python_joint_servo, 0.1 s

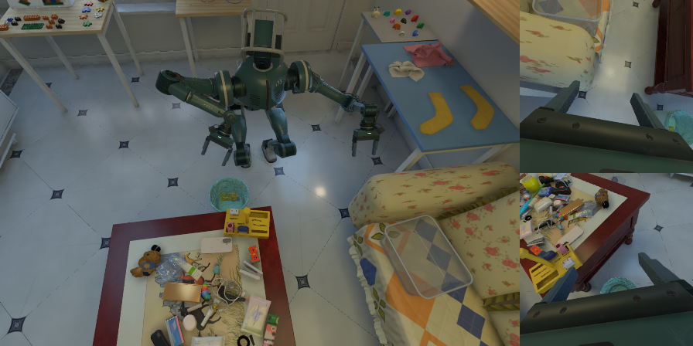R joints -30 130 34 138 68 -86 -58, 410 -332 748, 52 -53 -67, -71 -71 1, 110. L joints 50 55 -17 100 61 -94 12, 546 390 751, 58 -7 -81, -12 -99 0, 92. Torso joints 66. Base. Camera 1124 -314 1738, -50 15 -85, 24 97 3
right.servo_j([-0.519, 2.268, 0.593, 2.408, 1.188, -1.502, -1.017])
right.gripper.move(0.110)
left.servo_j([0.864, 0.968, -0.298, 1.742, 1.067, -1.644, 0.217])
left.gripper.move(0.092)
torso.move(0.066)
base.move(0.000, 0.000, 0.000)

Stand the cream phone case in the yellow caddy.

base.move(0.005, 0.012, -0.041)
